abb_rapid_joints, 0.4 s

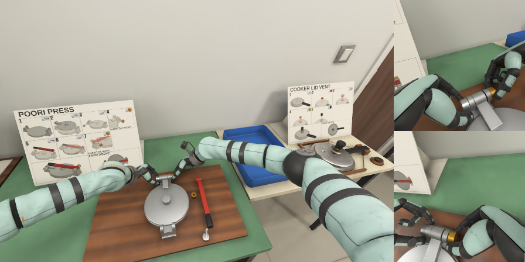R joints 67 37 -75 68 113 -48 74, 551 -37 43, -38 74 -56, 80 -3 -60, 11, tips 13 22 105, 13 56 105, 6 36 56. L joints 62 40 -73 84 64 -38 90, 550 31 42, -15 -59 -80, -99 4 15, 12, tips 14 -21 104, 13 -55 105, 5 -37 56. Torso joints 271. Base. Head -13 33. Camera 132 -20 610, 75 -19 -63, -23 -97 2
T_ROB_R: MoveAbsJ [66.7,37.3,-74.9,68.3,112.8,-47.7,74.3], vmax, fine, tool0;
T_ROB_R: g_MoveTo 11.4;
T_ROB_R: Set_thumb [13.2,22.0,104.7];
T_ROB_R: Set_index [13.0,55.5,104.9];
T_ROB_R: Set_middle [5.7,36.4,56.4];
T_ROB_L: MoveAbsJ [62.2,40.2,-73.2,84.4,63.7,-38.3,89.6], vmax, fine, tool0;
T_ROB_L: g_MoveTo 12.1;
T_ROB_L: Set_thumb [13.9,-21.1,104.3];
T_ROB_L: Set_index [13.1,-55.0,104.7];
T_ROB_L: Set_middle [5.3,-36.7,56.4];
Set_torso [270.8];
Set_base [0.0,0.0,0.0];
Set_head [-13.3,33.4];

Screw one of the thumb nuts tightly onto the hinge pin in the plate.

T_ROB_R: MoveAbsJ [52.9,41.7,-66.4,87.6,49.7,-29.0,96.7], vmax, fine, tool0;
T_ROB_R: g_MoveTo 7.1;
T_ROB_R: Set_thumb [13.3,26.9,104.5];
T_ROB_R: Set_index [13.0,52.5,105.9];
T_ROB_R: Set_middle [4.7,36.4,62.4];
T_ROB_L: MoveAbsJ [70.3,28.5,-70.5,53.9,118.7,-68.7,68.9], vmax, fine, tool0;
T_ROB_L: g_MoveTo 12.5;
T_ROB_L: Set_thumb [13.5,-20.9,104.2];
T_ROB_L: Set_index [13.1,-52.9,105.6];
T_ROB_L: Set_middle [5.3,-36.6,62.6];
Set_base [-0.1,0.0,0.0];
